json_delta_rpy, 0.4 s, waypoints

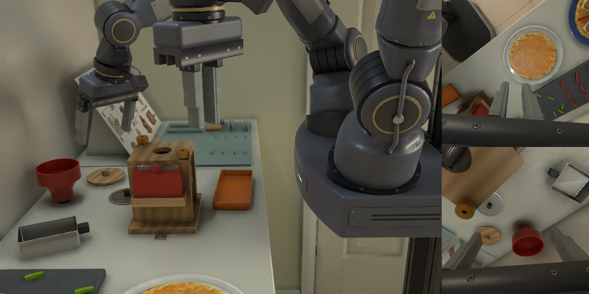R 573 45 1028, 27 -15 -95, 59 80 4, 100. L 341 349 1142, 0 0 -100, 64 77 0, 19. Base. Camera 288 909 1304, 5 -94 -34, -100 -4 -4

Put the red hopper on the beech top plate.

{"right": {"position": {"x": 109.9, "y": -42.5, "z": -66.0}, "rotation": {"roll": -8.9, "pitch": -8.6, "yaw": 7.9}, "grip": 0.99}, "left": {"position": {"x": 0.0, "y": 0.1, "z": -0.1}}, "base": {"forward": 0.0, "left": -0.1, "turn_left": 0.0}}
